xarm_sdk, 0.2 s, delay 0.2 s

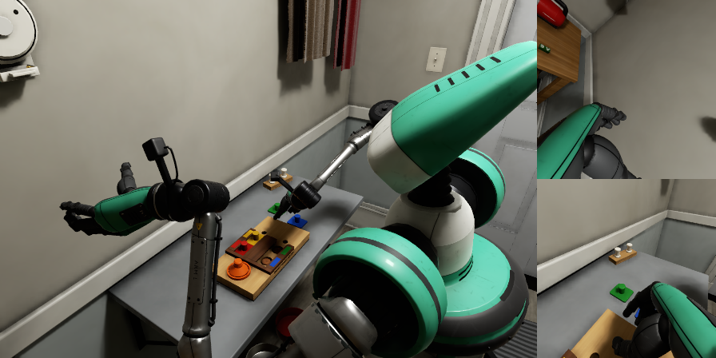R 525 -144 96, 50 19 -85, 37 -93 1, 18, tips 15 24 124, 15 71 126, 6 43 74, -10 40 66, -21 39 59. L 493 396 456, 99 -14 -4, -12 -93 35, 96, tips 15 12 123, 21 -106 124, 4 -106 125, -13 -107 122, -28 -104 102. Base. Camera -78 595 771, 57 -65 -50, -76 -65 -1
right.set_servo_cartesian([524.6, -143.9, 95.6, 179.3, -32.0, 21.8])
right.set_gripper_position(163)
right.move_thumb(15.1, 23.7, 124.3)
right.move_index(15.4, 70.8, 125.7)
right.move_middle(6.4, 43.5, 74.4)
right.move_ring(-9.6, 40.2, 66.1)
right.move_little(-21.5, 39.3, 59.3)
left.set_servo_cartesian([492.9, 396.0, 455.9, 96.0, -69.6, 76.1])
left.set_gripper_position(850)
left.move_thumb(15.0, 12.0, 123.1)
left.move_index(21.1, -105.6, 124.2)
left.move_middle(4.0, -106.2, 125.3)
left.move_ring(-12.6, -106.9, 121.5)
left.move_little(-28.1, -104.4, 102.2)
base.move(0.0, 0.0, 0.0)

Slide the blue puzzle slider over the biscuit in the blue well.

right.set_servo_cartesian([520.5, -180.5, 93.3, 179.7, -31.6, 39.3])
right.set_gripper_position(166)
right.move_thumb(15.4, 23.5, 124.3)
right.move_index(15.4, 69.8, 124.9)
right.move_middle(6.3, 43.4, 73.8)
right.move_ring(-9.5, 40.1, 65.7)
right.move_little(-21.4, 39.1, 59.3)
left.set_servo_cartesian([492.7, 396.3, 455.9, 96.0, -69.6, 76.2])
base.move(0.0, 0.1, 0.0)
